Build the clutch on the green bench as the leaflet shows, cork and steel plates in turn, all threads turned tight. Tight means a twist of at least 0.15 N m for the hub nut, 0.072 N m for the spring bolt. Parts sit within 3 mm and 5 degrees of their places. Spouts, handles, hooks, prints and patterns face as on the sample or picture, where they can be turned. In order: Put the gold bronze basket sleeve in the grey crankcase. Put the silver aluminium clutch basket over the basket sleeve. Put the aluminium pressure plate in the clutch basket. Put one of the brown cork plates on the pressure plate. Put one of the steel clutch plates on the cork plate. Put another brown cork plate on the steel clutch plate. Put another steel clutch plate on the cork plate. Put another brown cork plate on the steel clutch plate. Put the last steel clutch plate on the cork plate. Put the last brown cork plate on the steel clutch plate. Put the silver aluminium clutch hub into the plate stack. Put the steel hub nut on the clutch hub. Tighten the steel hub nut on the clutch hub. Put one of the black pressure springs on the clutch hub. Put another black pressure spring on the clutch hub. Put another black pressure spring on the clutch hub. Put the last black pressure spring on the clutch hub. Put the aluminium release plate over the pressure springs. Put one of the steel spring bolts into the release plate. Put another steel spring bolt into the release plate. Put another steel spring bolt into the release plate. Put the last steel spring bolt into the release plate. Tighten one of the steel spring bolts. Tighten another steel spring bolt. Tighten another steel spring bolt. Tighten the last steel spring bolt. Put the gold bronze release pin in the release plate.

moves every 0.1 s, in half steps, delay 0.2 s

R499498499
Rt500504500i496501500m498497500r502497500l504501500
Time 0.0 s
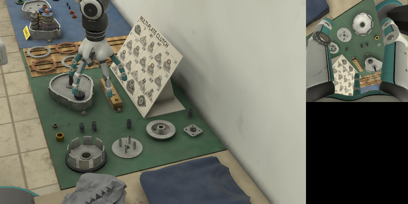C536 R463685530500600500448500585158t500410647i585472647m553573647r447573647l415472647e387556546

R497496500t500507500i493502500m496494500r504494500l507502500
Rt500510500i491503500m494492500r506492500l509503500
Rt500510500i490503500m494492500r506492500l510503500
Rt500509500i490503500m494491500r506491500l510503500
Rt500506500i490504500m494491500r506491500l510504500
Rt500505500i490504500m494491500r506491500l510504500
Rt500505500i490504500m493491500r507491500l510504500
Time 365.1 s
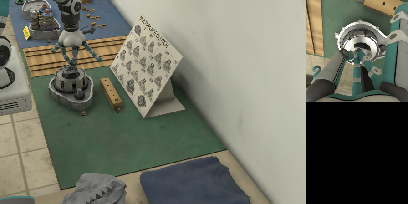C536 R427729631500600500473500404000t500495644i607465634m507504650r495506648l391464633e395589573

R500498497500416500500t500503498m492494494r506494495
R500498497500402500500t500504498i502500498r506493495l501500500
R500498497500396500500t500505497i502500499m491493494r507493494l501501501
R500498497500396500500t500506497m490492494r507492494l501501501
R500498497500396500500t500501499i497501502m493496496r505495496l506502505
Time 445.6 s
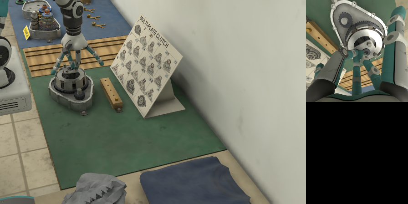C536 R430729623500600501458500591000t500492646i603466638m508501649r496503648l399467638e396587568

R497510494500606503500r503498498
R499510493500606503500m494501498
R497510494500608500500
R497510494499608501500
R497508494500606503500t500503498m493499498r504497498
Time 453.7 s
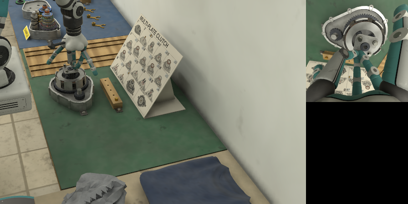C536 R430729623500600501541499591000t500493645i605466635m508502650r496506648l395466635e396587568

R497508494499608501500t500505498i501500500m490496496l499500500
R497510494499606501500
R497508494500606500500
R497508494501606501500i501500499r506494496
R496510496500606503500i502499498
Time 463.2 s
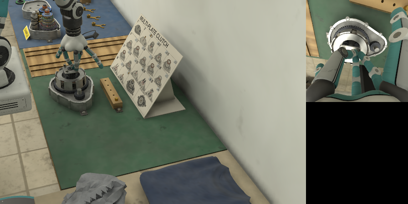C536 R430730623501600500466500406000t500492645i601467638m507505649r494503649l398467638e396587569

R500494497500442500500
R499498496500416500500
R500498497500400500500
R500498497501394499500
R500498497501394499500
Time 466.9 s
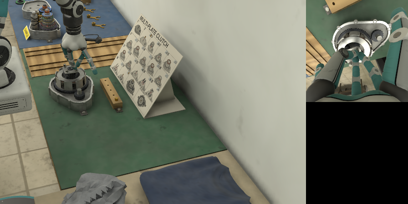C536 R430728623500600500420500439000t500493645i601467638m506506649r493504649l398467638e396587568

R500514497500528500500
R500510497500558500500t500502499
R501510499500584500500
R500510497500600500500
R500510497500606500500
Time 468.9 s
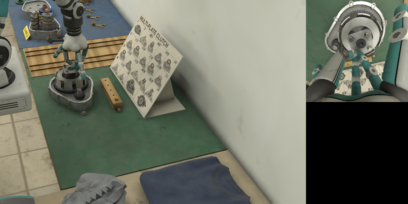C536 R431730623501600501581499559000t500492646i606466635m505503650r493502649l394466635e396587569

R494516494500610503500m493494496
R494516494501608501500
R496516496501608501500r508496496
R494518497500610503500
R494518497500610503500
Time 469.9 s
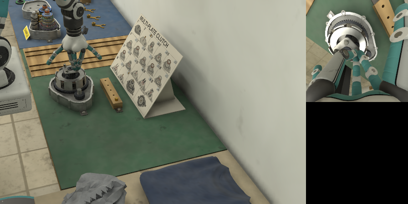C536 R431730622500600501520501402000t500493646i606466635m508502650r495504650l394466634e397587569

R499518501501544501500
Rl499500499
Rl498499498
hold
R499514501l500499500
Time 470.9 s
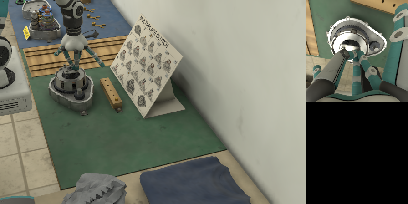C536 R430728623500600500468500405000t500493646i606466635m507502650r495504650l392465634e396587567

R497498497500404500500t500508495m489493494r508491494l499500499
R497500500500398500500t500509495i498500501m489492494r509491494
R496500501500396500500t500510494i498500501r509491493l499500499
R492500500500394500500t500507496i494502504m490494495r508492495l501500501
R492498500500394500500t500502498i494502504m493498497r505496497l502500501
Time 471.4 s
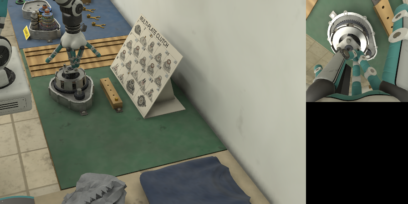C536 R430727623500600500540500408000t500493646i605466635m507502650r495504650l394466635e395586567

R492498500500394500500m493499497l500499500
R492498503500394500500i498501501m493499498l499500499
R490500501500396500500i501500500l500500499
R490500501500396500500i502499499m494500498r504498498l499500499
R489498503500394500500t500503498
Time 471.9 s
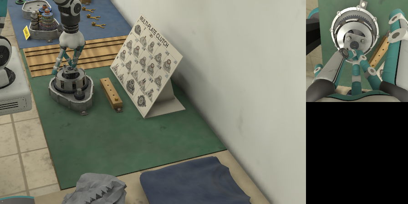C536 R428727624500600500598500483000t500491647i599468640m507501649r495502650l395465636e394586567

R489498503500394500500
R489498503501396499500
R489500503500396500500
R487498501500394500500r503498498l496499497
R489498503500394500500m495500499
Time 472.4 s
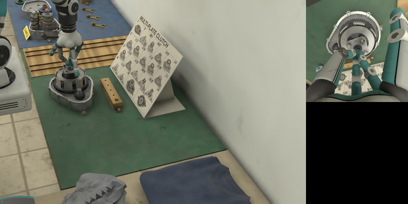C536 R425727625500600500570499571000t500491647i601467639m507500649r495502649l398467638e393586567

R489498503500396500500
R489500503500396500500t500503498r503499498
R489500503500394500500r503499498
R489498503500394500500r503499498
R490498501501394499500r503499498
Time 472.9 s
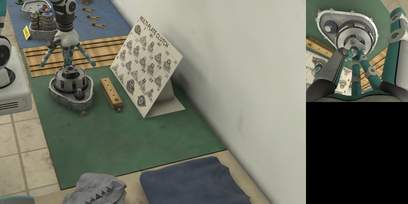C536 R422727626500600500480500598000t500491647i601467639m507501649r495501649l394466636e392586568

R490498501501396499500
R492498500500396500500r502499498
R492498500500394500500r502499498
R492500500500394500500t500503498r502499498
R494500500500396500500r502499498
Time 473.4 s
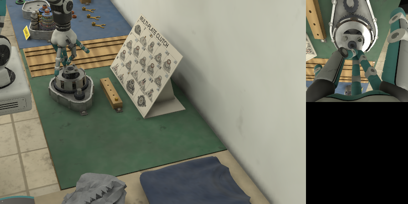C536 R419727627500600500408500538000t500490646i601467639m507501649r495501649l394466636e391586568

R494498500500396500500m495500499r502499498
R496498499501398499500r502499498
R499498499501410499500t500503498r502499498
R499498499500428500500r502499498
R499498499500458500500r502500498
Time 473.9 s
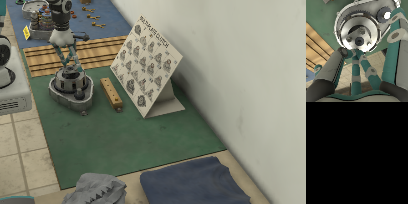C536 R418727628500600500416500446000t500490646i601467639m507501650r495501649l394466636e391586568

hold
Rm496500499
R500500497500500500500t500502499
hold
hold
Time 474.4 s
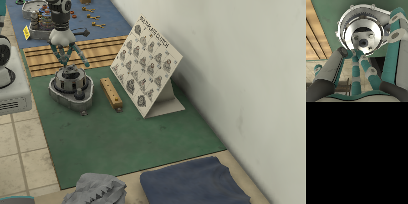C536 R418727628500600500439500420000t500491645i601467639m507502650r494503649l394466636e391586568

R500508497
R500516497500506500500
R500512497500530500500m496500499
R499512499500558500500
R500512497500582500500
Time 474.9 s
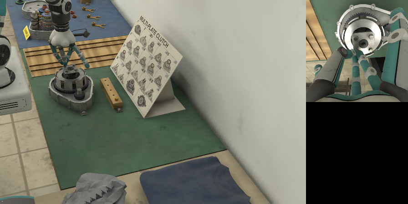C536 R418728628500600500438500421000t500491645i601467639m506500649r494502648l394466636e391586569

R500510497500598500500
R500510497501606501500m497502500
R500510497501608501500t500502499
R500510497500606500500m497503499
R500510497500606500500m497503499
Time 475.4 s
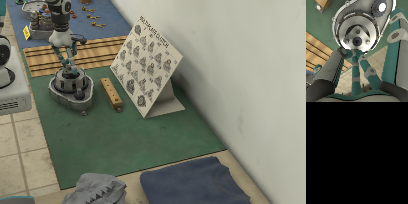C536 R418728628500600501401500484000t500490646i601467639m507499649r494502648l394466636e391587569

R500510497501606501500t500501498m497503499
R499510496500606503500m497504499
R499510496499608501500
R500510494500608500500t500502499m498505499
R500510494500606500500r504499499
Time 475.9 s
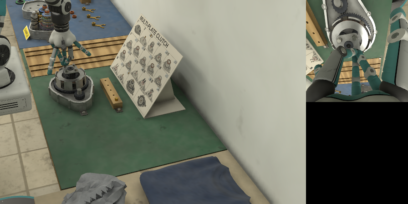C536 R418728628500600501431499573000t500489645i601467639m506499648r493501648l394466636e391587569

R500510494500606503500
R497510494500606503500
R497510494499606501500
R497510494499606501500
R497510494499606501500m497501500
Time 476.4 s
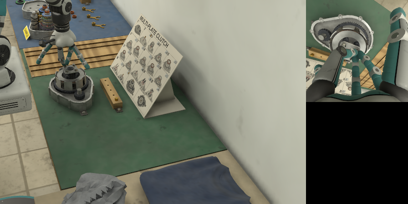C536 R418729628500600501522499598000t500489645i601467639m507502647r494501648l394466636e391587569

R496510493500608500500
R494510494501608501500m496501500
R496510496500606503500r504499499
R496510496500606503500r505499499
R496510496500606500500
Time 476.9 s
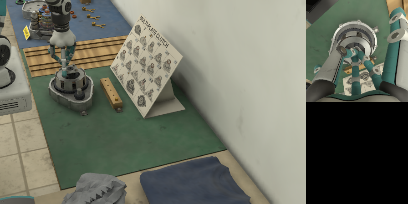C536 R418728628501600501593499536000t500489645i601467639m506503648r493501648l394466636e391587569

R496510496501606501500t500502500
R497510497501606501500
R497510497501608501500t500506497i501500499m494497497r506496496l499500499
R496510499501606501500t500503499i496502503m496500499r505498498l502501502
R499510499501606501500t500502499i497501502r504499498l501500501
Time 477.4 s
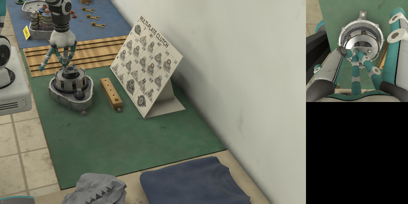C536 R418728628501600501583500444000t500490645i601467639m507503649r494501649l394466636e391587569

R499510499499606501500i499500501l500500499
R499510499499598501500i501499499l498499499
R499510499500582500500i502499498r504498499
R499510499503554500500
R499510499503524500500i502500499l499500499
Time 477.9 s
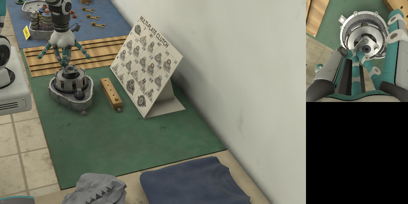C536 R418729628500600500502500400000t500491645i599468640m507503648r494502648l397467638e391587570

R501510499500506500500l502501501
Rl503501502
Rl503501502
R500504500
R500494497r504499498
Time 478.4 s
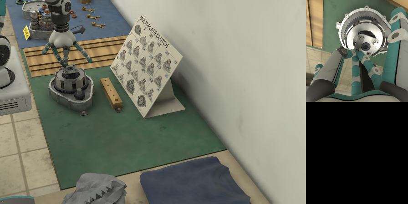C536 R418728628500600500478500402000t500490645i602467638m507503649r494501649l397467637e391587569

R500492497500480500500
R500494497500450500500
R500496497500422500500r504498498
R500498497500406500500
R500498497500398500500
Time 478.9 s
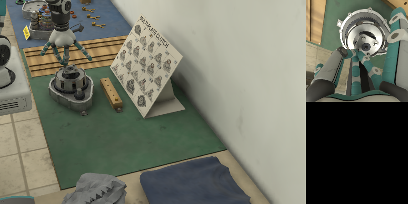C536 R418727628500600500495500400000t500491645i601467638m506504649r494502649l398467638e391586568

R499498499500394500500
R499498499500394500500
R500498497500396500500t500502499
R500498497500396500500
R500500497500394500500
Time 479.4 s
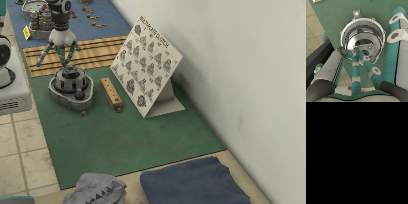C536 R418727628500600500577500437000t500491645i601467638m506504649r494502649l398467638e391586568

R499500499500394500500
R499498499500396500500t500503500
R500498497500396500500
R500498497500394500500
R500500497500394500500t500502499m497499499
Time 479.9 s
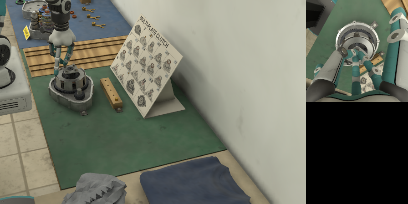C536 R418727628500600500596500528000t500491645i601467638m506504649r494502649l398467638e391586568

R499500499500394500500
R500498497500396500500
R500498497500396500500
R500498497500394500500
R499498499500394500500t500502499
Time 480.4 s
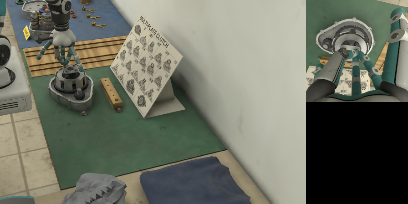C536 R418727628500600500530500595000t500492646i601467638m507504649r494503649l398467638e391586568

R499498499501396499500
R499500499501396499500
R500500497500394500500
R500498497499394499500
R500498497499394499500
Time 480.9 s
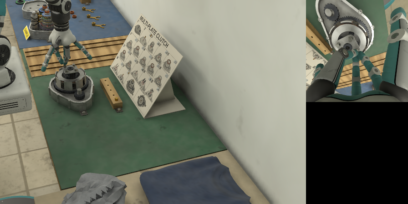C536 R418727628500600501438499579000t500492646i601467638m507504649r494503649l398467638e391586568

R499498499500396500500
R500498497500396500500
R500498497501394499500m496499498
R500498497501394499500
R499498499500402500500
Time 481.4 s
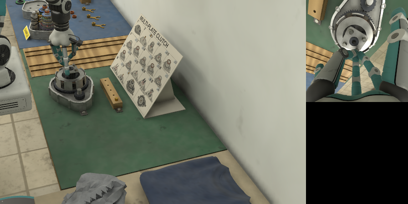C536 R418727628500600500400500493000t500492646i601467638m507504649r494503649l398467638e391586568

R499498499500414500500t500503499
R500500497500438500500
R500500497500470500500
R500498497
hold
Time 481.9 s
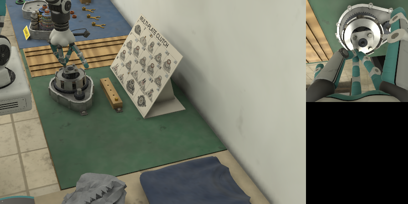C536 R418727628500600500437500422000t500492646i601467638m506505649r493503649l398467638e391586568

hold
R500508497
R500518497500504500500
R499514499500528500500
R499508499500558500500
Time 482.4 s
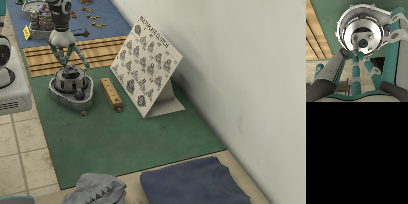C536 R418728628500600500440500420000t500492646i601467638m506505649r493503649l398467638e391586569

R501508499500584500500t500513492i501500499m489490493r511489492
R501508499500600500500t500523483i498500501m482481485r517480484l502501501
R501508499500606500500t500528478i496501503m479475480r521476478l506502504
R501510499500606500500i493502504m479476479l507502504
R501510499500606500500i493502504m479476479l507502504
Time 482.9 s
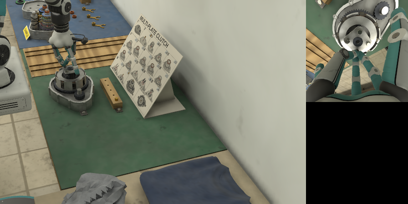C536 R417729628500600500403500474000t500494645i601467639m506503649r494502649l399467639e391587569

R503510497500606500500i496501502m479476478l507502504
R503510497500608500500i495502502r522477478l506502503
R501510496500608500500i495502502m478476478
R501510496500606500500
R503510494500606500500i498501501m478475478
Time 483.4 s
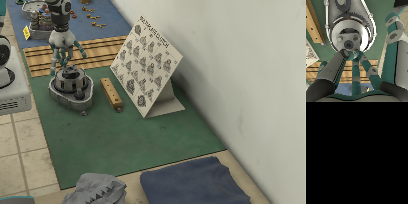C536 R417729628500600500424500566000t500495645i593470643m505502649r494502649l409470644e391587569

R501510493500606500500
R500510494499606501500t500524481i496501502m480478480r520479480l504501502
R500510494499608501500t500518486i494502503m483483485r517484485l507502503
R499510493499608501500t500512491i493502503m488489490r513489490l507502503
R499510493500606500500t500506496i493502503m492495495r509495495l507502503
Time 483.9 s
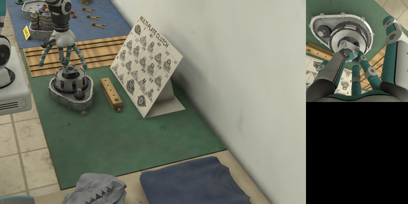C536 R418729629500600501511499599000t500495645i588472645m505502649r494502649l412471645e391587569

R499510493500606500500t500499499i495502502m495500498r505501498l505502502
R499510493500606503500t500502499i506498498m494499498r506499498l494498497
R497510494500606503500t500514491i513496494m487488490r513489490l487496494
R497510494499608501500t500524482m480479482r520480482
R497510494499608501500t500527479i506498497m478476478r522477478l494498497
